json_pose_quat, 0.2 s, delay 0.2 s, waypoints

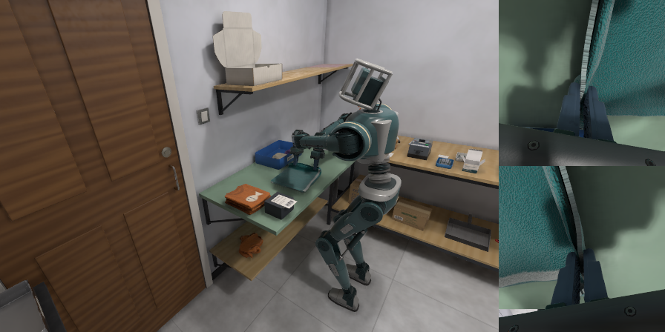R 345 -79 49, 1 17 -99, 1 -99 -17, 6. L 496 -74 47, -1 19 -98, 0 98 19, 6. Base. Camera -310 1306 806, 60 -67 -43, -76 -65 -7
{"right": {"position": [0.345, -0.079, 0.049], "rotation": [0.085, -0.996, -0.004, -0.003], "gripper": 0.006}, "left": {"position": [0.496, -0.074, 0.047], "rotation": [0.002, 0.002, -0.996, -0.094], "gripper": 0.006}, "base": [0.000, 0.000, 0.000]}

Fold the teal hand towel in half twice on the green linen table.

{"right": {"position": [0.345, -0.079, 0.050], "rotation": [0.086, -0.996, -0.004, -0.002], "gripper": 0.030}, "left": {"position": [0.497, -0.074, 0.047], "rotation": [0.001, 0.002, -0.995, -0.095], "gripper": 0.030}}
